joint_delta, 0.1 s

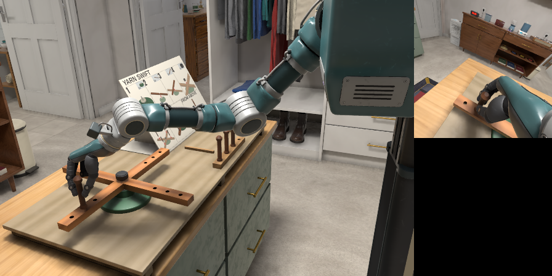R joints 39 6 -45 79 7 -66 61, 650 79 154, 11 30 -95, 98 -17 6, 6, tips 15 37 124, 23 58 125, 7 58 125, -10 40 61, -20 38 54. Torso joints 683. Base. Camera 169 756 619, 22 -89 -40, -98 -22 -4

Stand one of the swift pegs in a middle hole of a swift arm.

R494500498501496503503494t501513495i499493497m499493497r500500500l500500501 B500500500
